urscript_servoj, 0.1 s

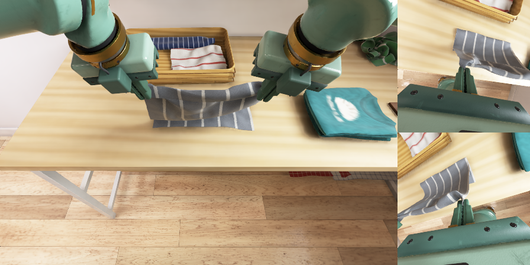R joints 120 44 -91 126 -122 98 -116, 475 -129 973, 31 12 -94, -14 -97 -18, 2. L joints 106 39 -77 124 119 -112 121, 480 108 973, 31 -13 -94, -2 -99 13, 2. Torso joints 214. Base. Head 0 54. Camera 195 0 1236, 58 0 -81, 0 -100 0
servoj([2.0891, 0.7617, -1.5959, 2.1975, -2.1341, 1.7060, -2.0322]) # right
rq_move(251) # right
servoj([1.8543, 0.6729, -1.3376, 2.1564, 2.0772, -1.9616, 2.1130]) # left
rq_move(250) # left
set_torso([0.214])
set_base([0.000, 0.000, 0.0000])
set_head([-0.0004, 0.9492])

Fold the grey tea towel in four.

servoj([2.1611, 0.7560, -1.5578, 2.1967, -2.1014, 1.7494, -2.0441]) # right
rq_move(255) # right
servoj([1.9498, 0.6766, -1.3267, 2.1595, 2.1476, -1.9842, 2.1325]) # left
rq_move(243) # left
